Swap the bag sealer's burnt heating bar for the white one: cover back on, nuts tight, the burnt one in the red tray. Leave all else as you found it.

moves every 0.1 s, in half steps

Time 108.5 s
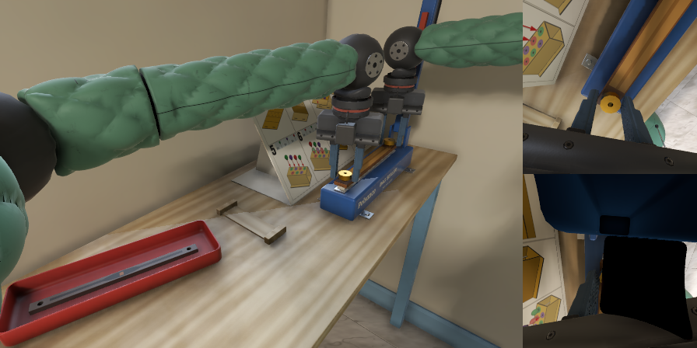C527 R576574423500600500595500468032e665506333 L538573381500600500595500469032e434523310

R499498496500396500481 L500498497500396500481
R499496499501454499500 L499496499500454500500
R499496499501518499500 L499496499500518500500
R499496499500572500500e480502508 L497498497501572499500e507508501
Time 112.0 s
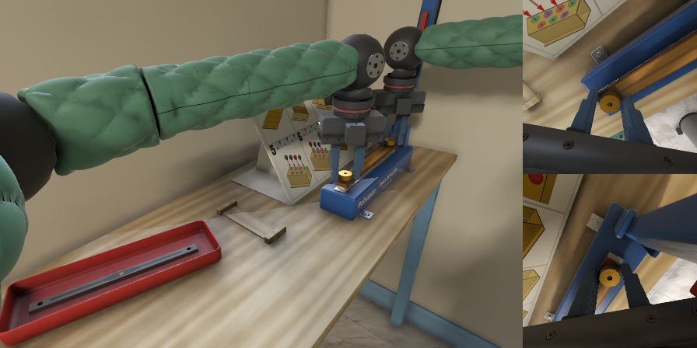C527 R576574422500600500600500506030e666507333 L538574381500600500600500507026e434523310

R499498499500520500500e482508507 L499498499500520500500
R499496499500572500500 L499498499500574500500e506508503
R499496499500602500500 L497498497500602500500
R499496499500616500500e477498508 L497498497500616500500e506508506
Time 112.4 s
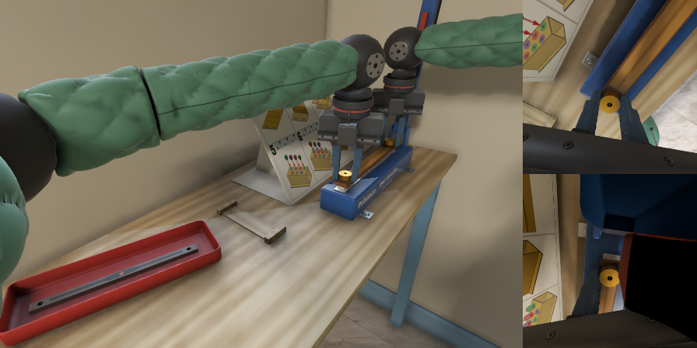C527 R576574423500600500589500454025e665506333 L539574381500600500589500454025e434523310

R499496499500612500500 L497498497500612500500
R499496496500570500500 L497498497500570500500
R499496496500528500500
hold
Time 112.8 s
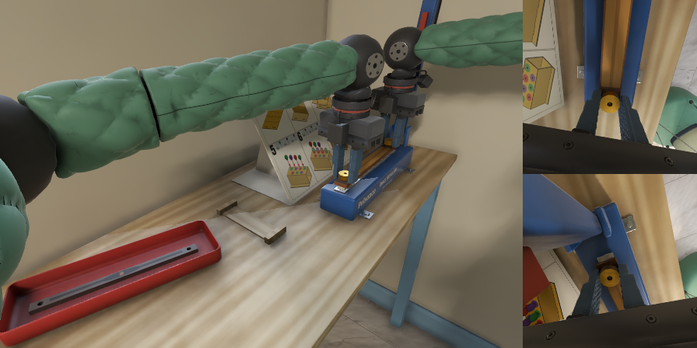C527 R576574422500600500563500422024e665504332 L538574381500600500564500423025e434524310

hold
R499496499501500499518 L499498499500502500517
hold
hold
R499496499500500500500
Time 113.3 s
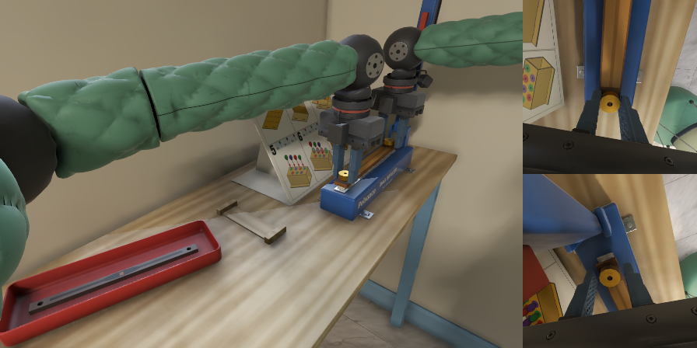C527 R576574423500600500563500422042e665504332 L538574381500600500563500423025e434524310

hold
hold
hold
L499496499
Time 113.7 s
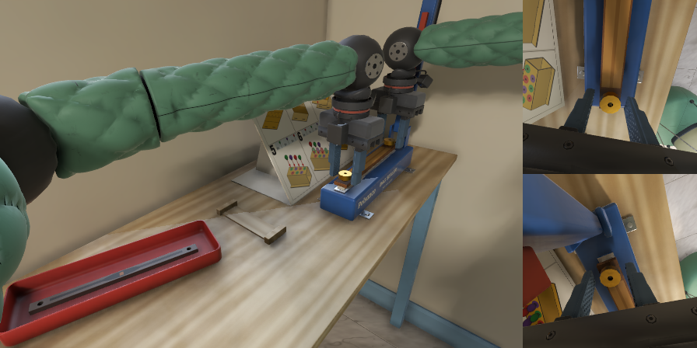C527 R576574423500600500563500422042e665504332 L538574381500600500563500422042e434524310

R500492497 L499492499
R500470497 L500472497
R497446494500502500508 L499452496500500500507
R487428484500504500500e480476503 L492434489500504500500e500472500
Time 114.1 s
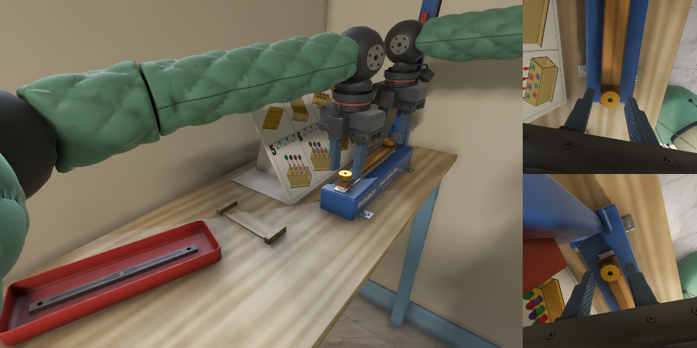C527 R576569423500600500562500422048e665502332 L538569381500600500563500422042e434521310

R476428470500508500515e479468501 L482428479500508500521
R464434457500514500500e477474503 L471432467500514500500
R458446452499516499507 L466444460500516500507
R461460457500514500500 L471458464500516500500
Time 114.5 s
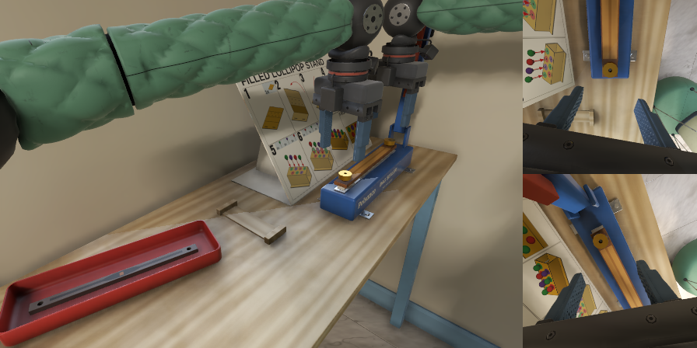C527 R569556415500600500556500417070e664495331 L533556375500600500556500417070e428515306

R471472467500512500500 L476468473500512500500
R486482480 L487482484
hold
hold
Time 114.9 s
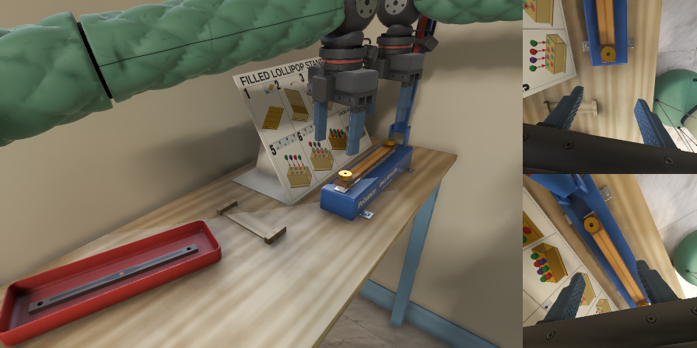C527 R565552411500600500551500414070e664492330 L530552372500600500551500414070e425513304

hold
hold
hold
L500498497
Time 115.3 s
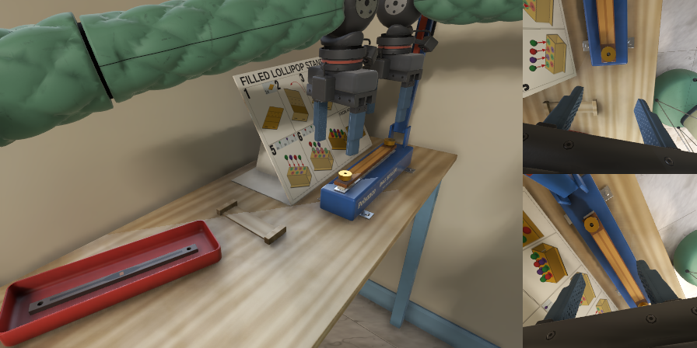C527 R565552411500600500551500414070e664492330 L530552372500600500552500414070e425513304

L500498497
hold
hold
hold
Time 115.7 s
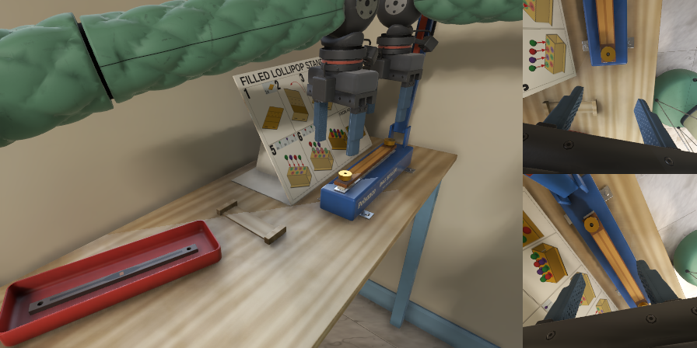C527 R565552411500600500551500414070e664492330 L530552372500600500552500414070e425513304

done
